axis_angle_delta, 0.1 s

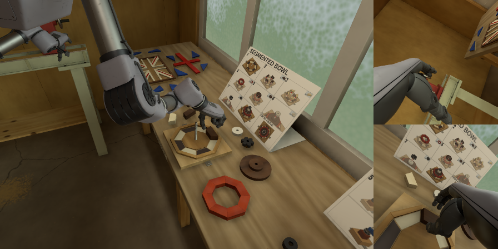R 244 -496 849, 0 0 -100, 62 -78 0, 43, tips 15 17 124, 23 75 125, 5 75 125, -12 42 59, -27 39 54. L 398 337 1003, 36 52 -78, -87 -11 -48, 96, tips 15 12 123, 26 -105 124, 5 -106 125, -16 -106 122, -40 -102 103. Base. Camera -474 -651 1461, 72 26 -64, 34 -94 -1

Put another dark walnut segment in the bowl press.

right position: 3.9 4.5 0.7; rotation: 0.00 0.00 -1.00 20.5; gripper: 4.6; thumb: 0.0 -0.1 0.0; index: 0.0 0.2 0.0; middle: 0.0 0.2 0.0; ring: 0.0 -0.1 0.5; little: 0.0 -0.1 0.4
left position: 0.1 0.1 0.0
base: 0.0 0.0 0.0
